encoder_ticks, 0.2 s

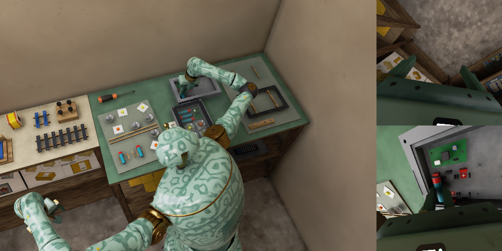R joints 81 94 -47 110 138 -102 -94, 492 -445 834, 19 25 -95, -56 -77 -31, 17. L joints 7 126 11 99 152 -92 42, 525 440 880, 0 -1 -100, -1 100 -1, 110. Torso joints 89. Base. Camera -65 423 2138, 27 -46 -85, -82 -57 5
2973,3117,1517,3302,3616,887,975,17,2127,3486,2176,3178,3774,997,2530,110,89,0,0,2048

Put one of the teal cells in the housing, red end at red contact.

2963,3112,1507,3295,3607,901,963,9,2125,3487,2177,3178,3775,997,2530,110,89,0,0,2048
